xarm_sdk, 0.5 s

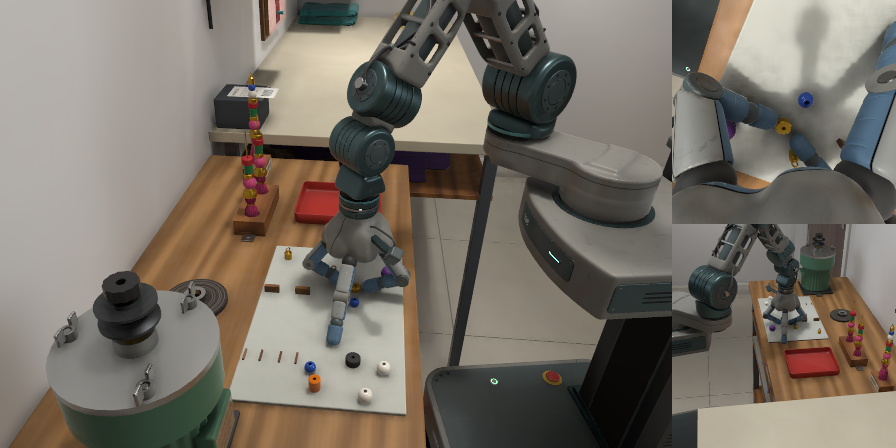R 474 50 -3, 1 2 -100, 93 -35 0, 26, tips 0 -23 127, 125 0 137, 0 23 127, -125 0 137. Base. Camera 571 719 555, -8 -84 -53, -100 9 1
arm.set_servo_cartesian([474.4, 49.9, -3.1, 180.0, -1.4, 69.2])
arm.set_gripper_position(139)
arm.move_thumb(0.0, -22.7, 127.0)
arm.move_index(124.7, 0.0, 137.1)
arm.move_middle(0.0, 22.6, 127.4)
arm.move_ring(-125.5, 0.0, 136.7)
base.move(0.0, 0.0, 0.0)

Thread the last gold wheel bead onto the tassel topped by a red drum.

arm.set_servo_cartesian([474.3, 50.1, -6.0, 180.0, -1.3, 69.2])
arm.set_gripper_position(84)
arm.move_thumb(0.0, -17.7, 127.0)
arm.move_index(124.0, 0.0, 137.9)
arm.move_middle(0.0, 17.6, 127.4)
arm.move_ring(-124.1, 0.0, 138.2)
